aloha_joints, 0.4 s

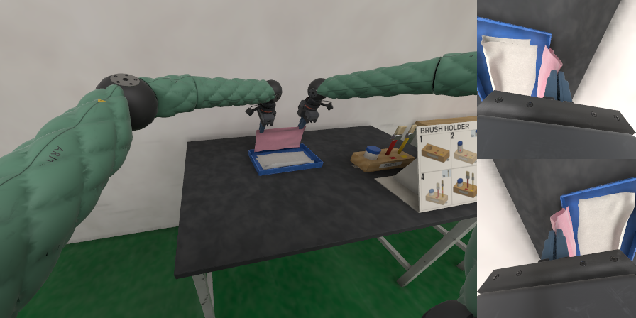R joints -47 123 36 90 102 -55 -61, 880 -563 148, 37 -3 -93, -93 7 -37, 2. L joints 105 -11 -104 59 91 -73 -23, 894 -355 150, 37 -3 -93, 92 -7 38, 2. Torso joints 527. Base. Camera 150 -32 506, 81 -22 -55, -27 -96 0
[1.827, -0.192, -1.824, 1.034, 1.581, -1.270, -0.395, 0.02, -0.821, 2.154, 0.626, 1.573, 1.775, -0.955, -1.071, 0.02, 0.527, 0.000, 0.000, 0.000]

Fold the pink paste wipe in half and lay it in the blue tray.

[1.831, -0.161, -1.856, 1.172, 1.557, -1.241, -0.283, 0.04, -0.786, 2.095, 0.576, 1.682, 1.693, -0.928, -0.999, 0.03, 0.526, 0.000, 0.000, 0.000]
